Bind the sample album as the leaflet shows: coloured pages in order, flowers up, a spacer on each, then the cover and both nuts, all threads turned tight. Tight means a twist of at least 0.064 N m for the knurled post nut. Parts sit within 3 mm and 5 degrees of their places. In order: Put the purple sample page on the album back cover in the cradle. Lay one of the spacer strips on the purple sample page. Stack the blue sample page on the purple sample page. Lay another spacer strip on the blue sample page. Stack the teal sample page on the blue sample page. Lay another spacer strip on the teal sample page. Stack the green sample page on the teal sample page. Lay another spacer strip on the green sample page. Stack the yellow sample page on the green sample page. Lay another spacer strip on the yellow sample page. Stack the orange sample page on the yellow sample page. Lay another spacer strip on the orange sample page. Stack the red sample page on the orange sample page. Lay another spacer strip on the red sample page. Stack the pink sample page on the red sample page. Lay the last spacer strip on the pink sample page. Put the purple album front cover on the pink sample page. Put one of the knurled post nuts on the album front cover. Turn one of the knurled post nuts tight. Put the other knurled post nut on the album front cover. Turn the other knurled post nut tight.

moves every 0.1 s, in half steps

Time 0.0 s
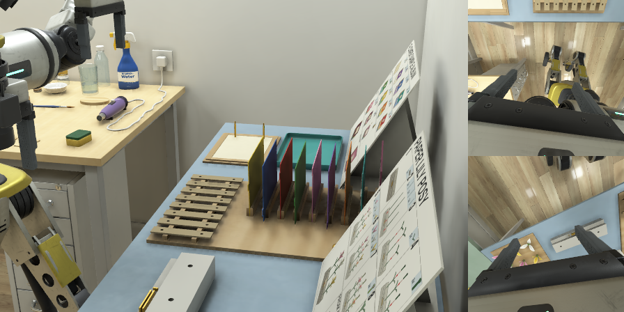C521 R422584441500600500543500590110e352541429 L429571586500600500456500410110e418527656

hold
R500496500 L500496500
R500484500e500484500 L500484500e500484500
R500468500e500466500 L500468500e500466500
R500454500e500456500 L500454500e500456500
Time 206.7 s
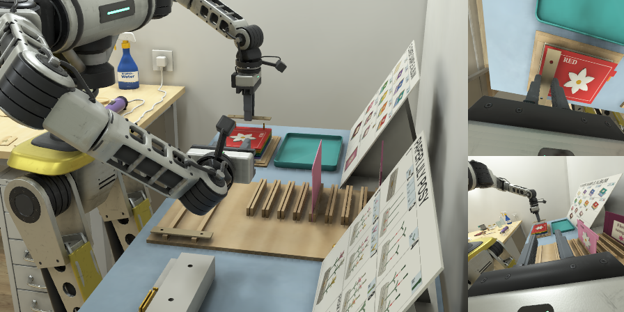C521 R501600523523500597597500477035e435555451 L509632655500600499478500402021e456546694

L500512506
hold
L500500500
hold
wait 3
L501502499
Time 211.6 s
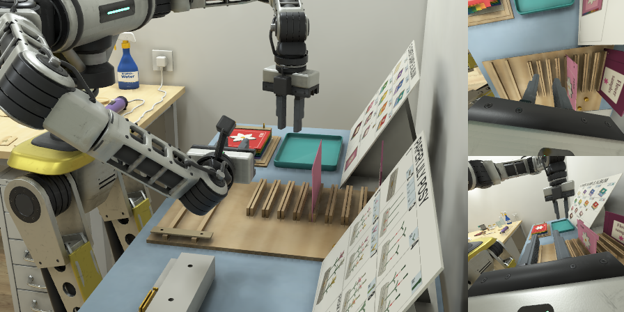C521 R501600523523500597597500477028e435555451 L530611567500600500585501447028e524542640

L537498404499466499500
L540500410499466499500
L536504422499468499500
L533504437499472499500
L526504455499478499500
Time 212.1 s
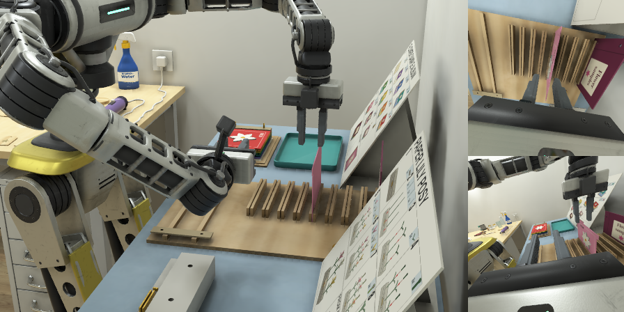C521 R501600523523500597597500477028e435555451 L539611546500600500596500473028e527543617

L517502472500486500500
L509502486500494500500
L503500494
hold
hold
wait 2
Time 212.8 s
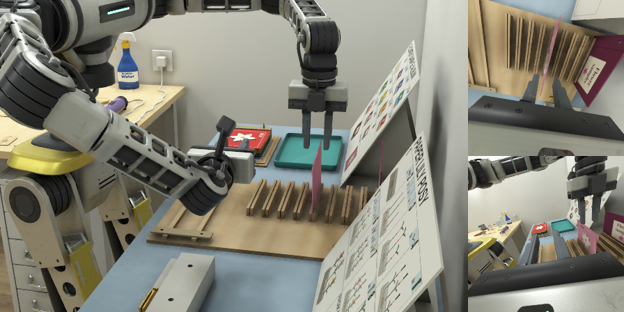C521 R501600523523500597597500477028e435555451 L541611543500600500597500477028e527544613

L500510500
L500520500
L501536501
L501546501
L500542500
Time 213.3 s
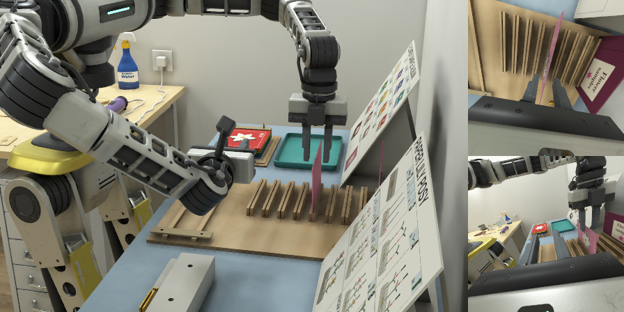C521 R501600523523500597597500477028e435555451 L541619543500600500597500477028e526548612

L500526500
L500512500
L500504500
hold
hold
L500500500500498500472
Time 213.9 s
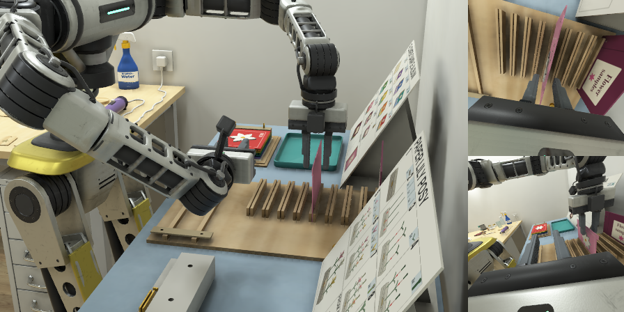C521 R501600523523500597597500477028e435555451 L541622543500600500597500477028e526550612

hold
hold
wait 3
L500496500500500500500
L499486499
L499468499
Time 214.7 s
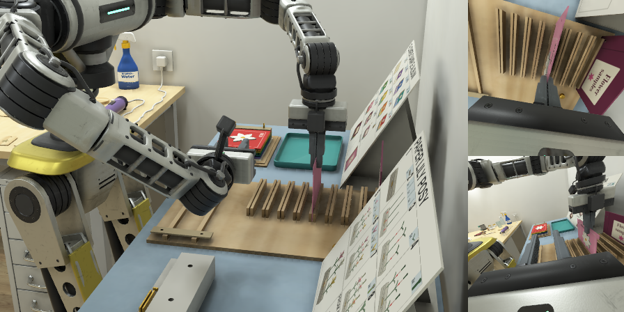C521 R501600523523500597597500477028e435555451 L541621543500600500597500478000e526549612

L500450500
L499430501
L500412500
L500400500
L500396500e494444506
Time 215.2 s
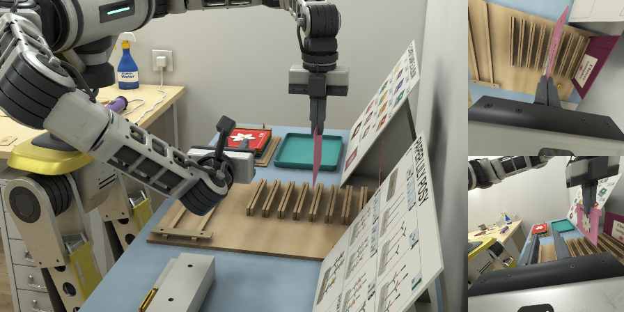C521 R501600523523500597597500477028e435555451 L541601543500600500598500478000e526540614

L484412515
L460442542
R501500507 L440472565
R504500516 L432490576
R508500534 L430496577
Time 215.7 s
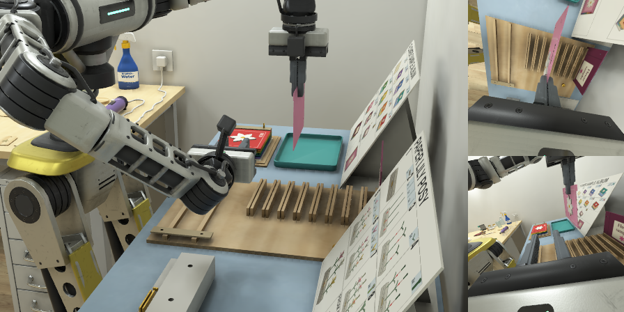C521 R501600524523500597597500477028e436555451 L530587555500600500598500478000e525532627

R512500555e528506514 L430498575
R518500578e537508520 L436500569
R522500596e544518527 L446500559
R524500606e552522536 L459500544
R525500608e555522541 L473500527
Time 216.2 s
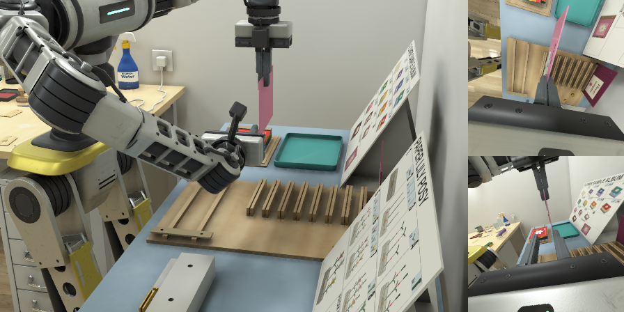C521 R506600546522500598598500478028e446559457 L515586572500600500598499478000e522531644

R522500599 L486502514
R518500584 L494502506
R514500562 L499500501
R511500540
R507500521
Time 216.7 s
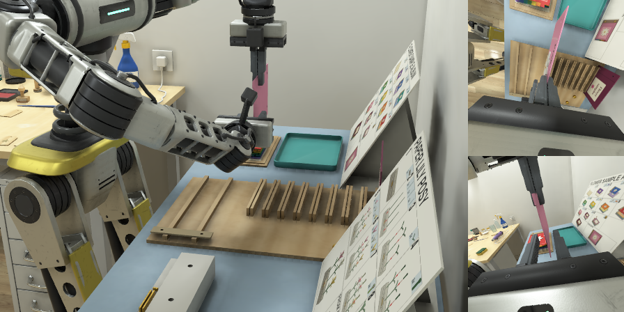C521 R511600566522500597597500478028e455565466 L513586574500600500598500478000e521532646

hold
R499500501
hold
hold
R500500500499500499472
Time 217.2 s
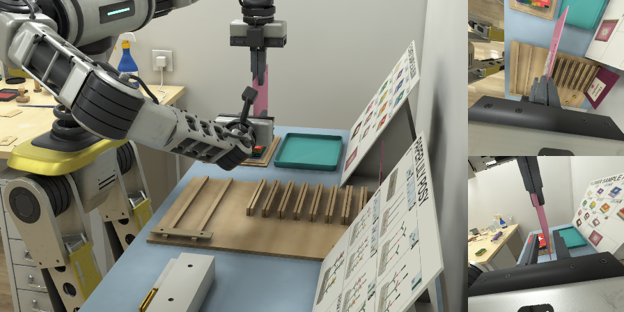C521 R511600567523500597597500477028e456565467 L513586574500600500598500478000e521532646

hold
hold
hold
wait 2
L500500500500500500540
L500500500500500500540
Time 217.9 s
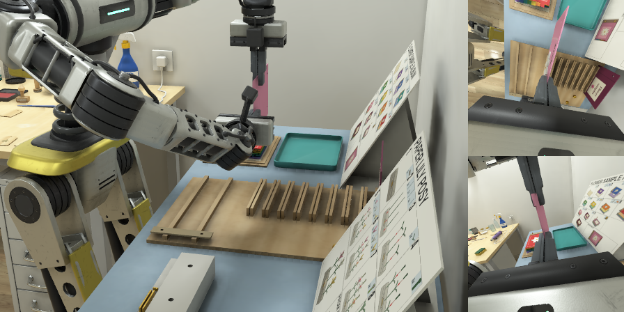C521 R511600567522500597597500478000e456565467 L513586574500600500597500478005e521532646

L500500500500500500540
L500500500500500500534
hold
hold
R499500504501500501500 L500496503
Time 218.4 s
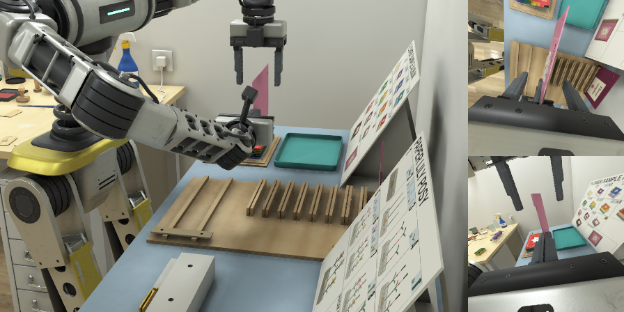C521 R511600567522501597597500478000e456565466 L513586574500600500597500478070e521532646

R496500510503500506500 L501486504
R490500521503500511500 L503474514500502500500
R481500535503502517500 L503464528500508500500
R474502551503502523500e510506513 L503472545500518500500
R469502565503502531500e513512518 L503494559500528500500
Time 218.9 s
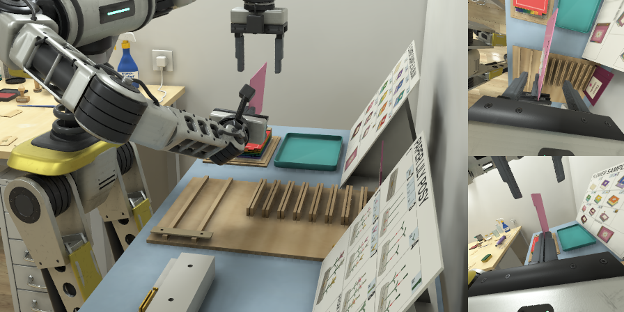C521 R507600574523501597596513477000e457567468 L513580580500600500596500471070e518530652

R466502573504502535500e510528524 L503512568500536500500
R463500573505504537500e504542527 L502518571501538501500
R463502573505504537500e504544530 L502518571501538501500
R466504571505504537500 L502518571500538500500
R473506566505504537500 L504518572501538499500
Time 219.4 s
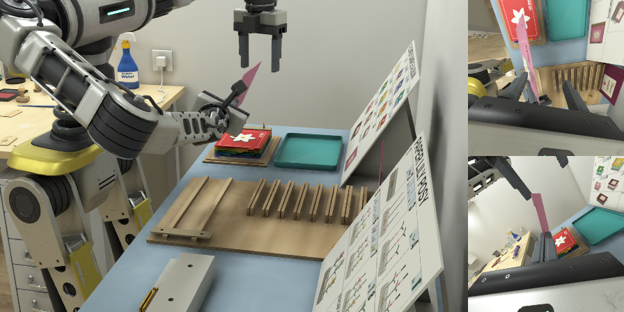C521 R498601594525505597586545475000e459577476 L514584598500600499581500441070e507537670

R477510559505502537500 L502518571501538499500
R484514552505502537500 L502518571500538500500
R490518547505504537500 L502518571501538501500
R494522542505504537500 L501518572501538501500
R498524538505504537500 L501518569500538500500
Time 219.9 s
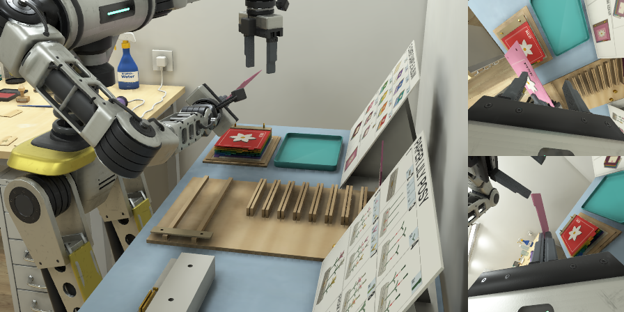C521 R494605608525509596565572476000e458588487 L515589617500600500555500417070e490544684

R503526537505504537500 L500520571500538500500
R505526534505504537500 L500524571501538499500
R506528531504502535500 L497530571501538499500e426520522
R507530530504502535500 L493536569501538501500e425524521
R508530528505504537500 L488544568501538501500
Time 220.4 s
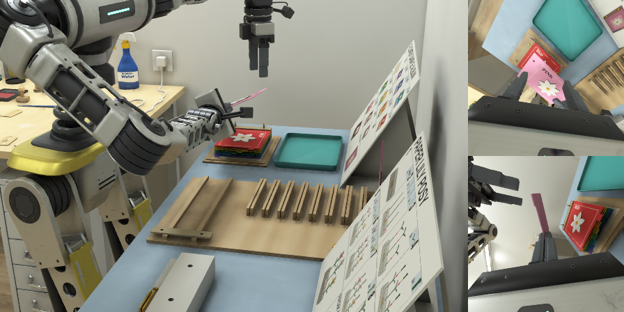C521 R496612617524513596536591479000e461590496 L514596636500600500523500403070e469550692

R508528528505504537500 L484552566500538500500
R508528528504504535500 L478560566500538500500
R508528528504502535500 L477562565501538499500
R508534525504502533500 L479558561501534499500
R506540520503502525500 L481550549500528500500e451502498
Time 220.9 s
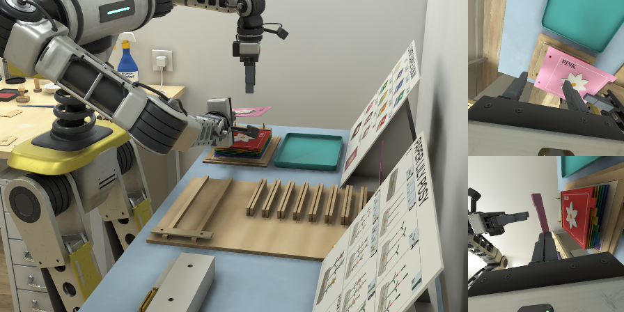C521 R498620624522516596504598483000e468585506 L509612653500600500490500401070e450551694

R504540513501502516500e513490533 L486538537500522500500e466504497
R501532504e507494521 L490524524500514500500
R500520500 L494514514501508501500
R499508499500500500500
R500502500
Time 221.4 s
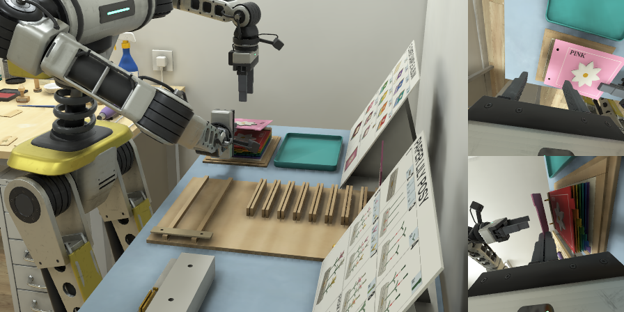C521 R498627626522516596497599484000e470584512 L507618660500600500478500403070e445551694

hold
hold
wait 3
R500504503
R497508506500498500500
R497510506
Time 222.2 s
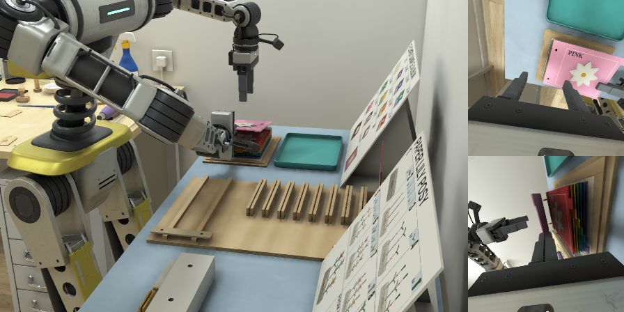C521 R498628627521517596497599484000e470584513 L507618659499600500478500402070e445551694

R500510503
R501514499e493512501
R499514499e492516500
R501510499
R504504499499500501500
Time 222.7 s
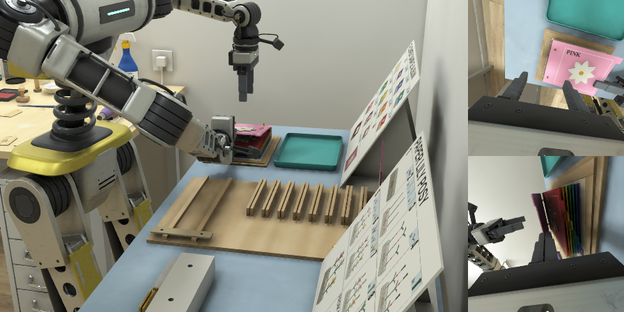C521 R498631627521517596497599484000e469586514 L507618659499600500478500403070e445551694

R500502500
R494502503
R497502503
R503500500
hold
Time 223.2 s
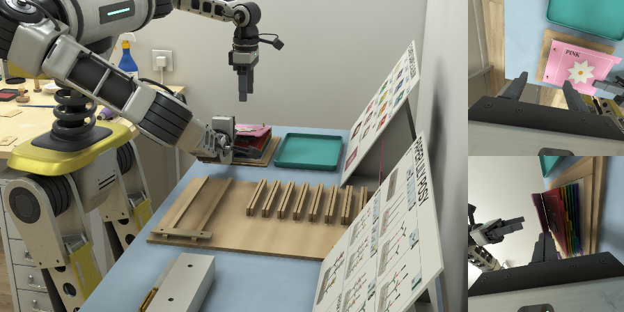C521 R498632627521517596496599483000e469586514 L507618659500600500478500402070e445551694

R500500500
hold
hold
R500500500500500500528 L500500500500500500460
L500500500500500500460
L500500500500500500460
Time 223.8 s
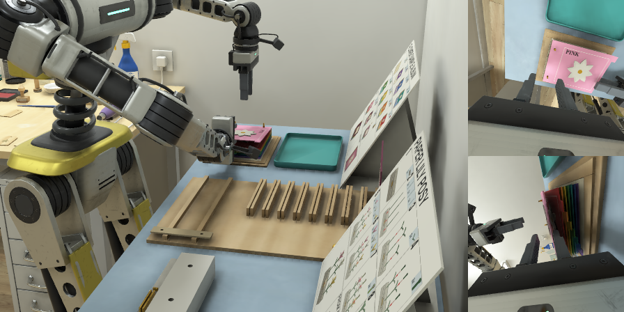C521 R498632627521517596496598483028e469585514 L507618659500600500478500402031e445551694

L500500500500500500487
hold
hold
R497498494
R493498484
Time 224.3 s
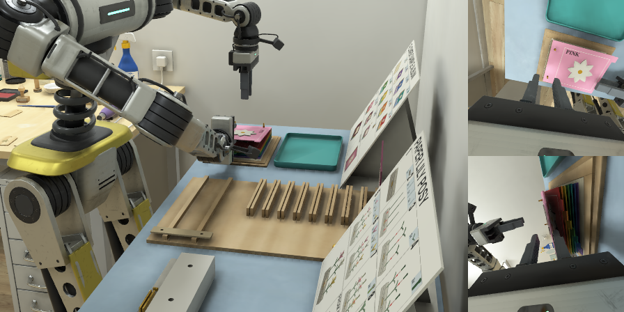C521 R497631626521517596496598483028e469585514 L507618659499600500478500402028e445551694

R487496470
R478494455
R473474450499500499500
R472440460
R476422467499498490500
